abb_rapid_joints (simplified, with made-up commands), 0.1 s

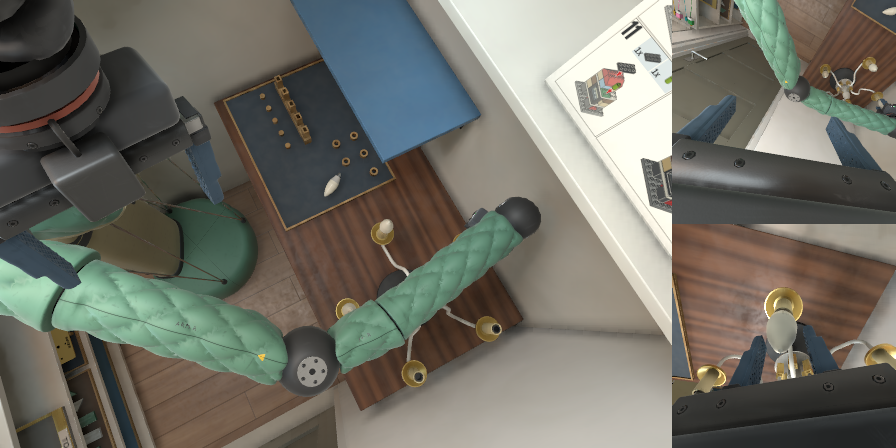R joints 72 28 -74 61 72 -89 165, 1003 -254 284, -1 -1 -100, 71 -71 0, 46. L joints 124 1 -71 91 126 -89 43, 465 -316 932, -6 -28 -96, 83 51 -20, 110. Torso joints 916. Base. Camera 601 -399 1215, 5 24 -97, 99 -11 2
T_ROB_R: MoveAbsJ [72.4,28.5,-74.1,60.7,72.4,-89.2,165.3], v10, fine, tool0;
T_ROB_R: g_MoveTo 45.9;
T_ROB_L: MoveAbsJ [124.3,1.3,-71.0,90.6,125.7,-89.1,43.3], v10, fine, tool0;
T_ROB_L: g_MoveTo 110.0;
Set_torso [915.6];
Set_base [0.0,0.0,0.0];

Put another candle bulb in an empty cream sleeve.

T_ROB_R: MoveAbsJ [72.6,33.3,-73.7,68.9,73.9,-90.5,168.2], v400, fine, tool0;
T_ROB_L: MoveAbsJ [124.3,1.2,-71.0,90.6,125.7,-89.1,43.3], v10, fine, tool0;
